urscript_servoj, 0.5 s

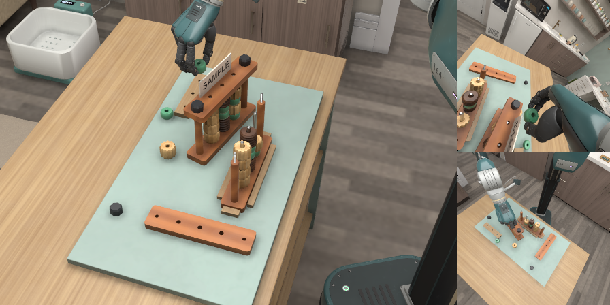R joints 98 73 -99 106 95 -51 -6, 534 -260 264, 0 0 -100, 80 60 0, 26, tips 15 26 124, 24 67 125, 6 67 125, -10 42 56, -22 41 51. Torso joints 759. Base. Camera 671 771 1064, -13 -68 -72, -98 20 0
servoj([1.7100, 1.2770, -1.7310, 1.8483, 1.6532, -0.8932, -0.0965])
rq_move(185)
set_thumb([0.015, 0.026, 0.124])
set_index([0.024, 0.067, 0.125])
set_middle([0.006, 0.067, 0.125])
set_ring([-0.010, 0.042, 0.056])
set_little([-0.022, 0.041, 0.051])
set_torso([0.759])
set_base([0.000, 0.000, 0.0000])

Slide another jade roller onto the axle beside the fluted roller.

servoj([1.7176, 1.3325, -1.8453, 2.2420, 1.0687, -0.9595, 0.8009])
rq_move(223)
set_thumb([0.016, 0.037, 0.121])
set_index([0.023, 0.061, 0.124])
set_middle([0.006, 0.062, 0.124])
set_little([-0.021, 0.041, 0.052])
set_torso([0.758])
